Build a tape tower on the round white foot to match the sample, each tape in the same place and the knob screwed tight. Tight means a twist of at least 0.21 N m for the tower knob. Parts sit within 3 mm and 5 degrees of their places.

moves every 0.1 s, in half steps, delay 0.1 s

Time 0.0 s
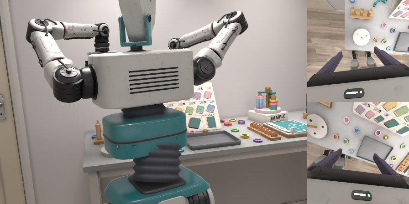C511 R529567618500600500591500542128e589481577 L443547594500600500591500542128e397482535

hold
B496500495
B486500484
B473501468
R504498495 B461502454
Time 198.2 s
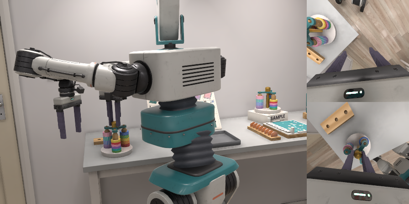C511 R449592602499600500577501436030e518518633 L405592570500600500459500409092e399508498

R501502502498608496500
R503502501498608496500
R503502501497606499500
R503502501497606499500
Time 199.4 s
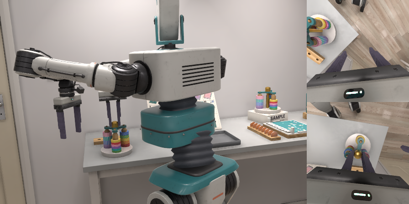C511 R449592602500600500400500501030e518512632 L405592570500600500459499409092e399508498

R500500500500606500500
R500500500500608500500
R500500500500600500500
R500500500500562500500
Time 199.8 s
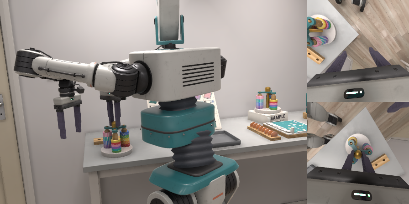C511 R450592602500600500430500572030e518510631 L405592570500600500459499409092e399508498

R500500500500522500500
hold
hold
R500500500500500500515
R500500500500500500513
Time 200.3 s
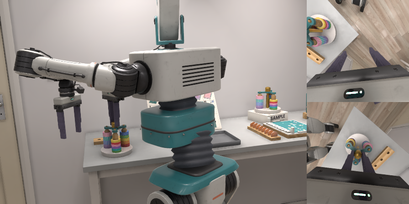C511 R450592602500600500438500578030e518510631 L405592570500600500459499409092e399508498

hold
hold
R500500500500498500500
R500500500500484500500
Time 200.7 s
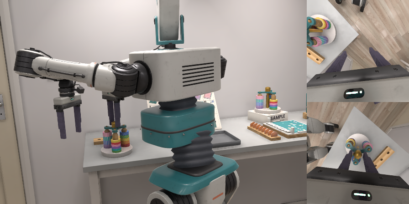C511 R450592602500600500437500578043e518510631 L405592570500600500459499409092e399508498

R500500500500466500500
R500500500500434500500
R500500500500406500500
R500500500501396502500
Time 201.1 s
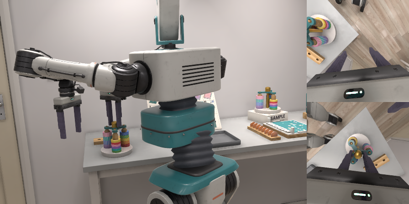C511 R450592602500600499409500541043e518512631 L405592570500600500459499409092e399508498

R500500500501394502500
R500500500500392500500
R499500498500392500500
R499500498500392500500
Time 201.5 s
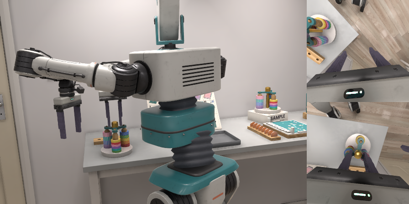C511 R450592602500600499408500462043e518514632 L405592570500600500459499409092e399508498

R500500500501392502500
R498500501501394502500
R500500500500394500500
R500500500500392500500
